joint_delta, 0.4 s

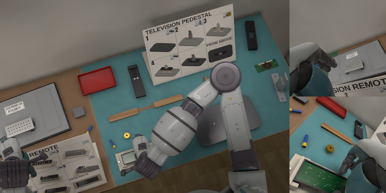R joints 143 32 -108 138 66 -100 132, 561 -62 23, -2 -4 -100, 88 -47 0, 24, tips 24 28 133, 25 89 135, 9 54 92. L joints 112 47 -27 106 61 -115 33, 741 330 336, 0 0 -100, -100 0 0, 119, tips 21 14 152, 30 -130 154, 6 -130 154. Torso joints 256. Base. Camera 156 164 1757, 32 -21 -92, -61 -79 -3

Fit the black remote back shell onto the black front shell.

R535528526458562492481508t500493505i499506505m500500501 L504498499498499498499500 T498 B500500500
